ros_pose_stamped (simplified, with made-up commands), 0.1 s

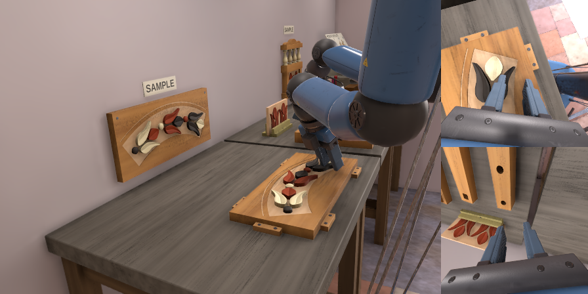R 450 -408 115, 44 -23 -86, -19 92 -35, 33. L 281 -173 43, -20 -39 -90, -88 48 -2, 33. Base. Camera 68 688 366, 51 -81 -30, -85 -52 -7
right_pose: {position: {x: 0.4496, y: -0.4081, z: 0.1150}, orientation: {x: -0.135, y: 0.956, z: -0.152, w: 0.211}}
right_gripper: {position: 0.0330}
left_pose: {position: {x: 0.2806, y: -0.1728, z: 0.0435}, orientation: {x: 0.496, y: -0.838, z: 0.123, w: 0.190}}
left_gripper: {position: 0.0326}
base: {forward: 0.0000, left: 0.0000, turn_left: 0.000}

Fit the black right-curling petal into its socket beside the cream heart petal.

right_pose: {position: {x: 0.4510, y: -0.4096, z: 0.1137}, orientation: {x: -0.135, y: 0.956, z: -0.151, w: 0.210}}
left_pose: {position: {x: 0.2817, y: -0.1725, z: 0.0523}, orientation: {x: 0.497, y: -0.838, z: 0.117, w: 0.192}}
left_gripper: {position: 0.0330}
base: {forward: 0.0000, left: -0.0002, turn_left: 0.000}
